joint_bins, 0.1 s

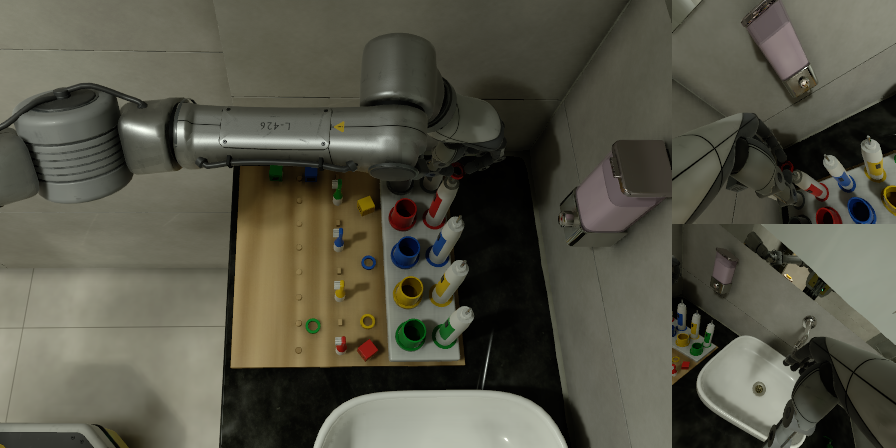R joints 92 31 -60 91 -120 95 -106, 619 61 388, 0 0 -100, 100 0 0, 104, tips 9 -10 133, 25 112 135, 7 113 135, -11 113 131. L joints 51 46 -24 57 44 -64 18, 820 524 202, 0 -1 -100, -98 -19 0, 5, tips 17 -36 122, 19 -67 124, 7 -48 70, -11 -45 63. Torso joints 846. Camera 622 135 926, 4 39 -92, 100 0 5

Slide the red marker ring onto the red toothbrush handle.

128 128 128 128 128 128 128 255 128 128 128 128 128 128 128 128 128 128 128 128 128 128 128 126 128 129 127 0 128 128 128 128 128 128 128 128 128 128 128 128 128
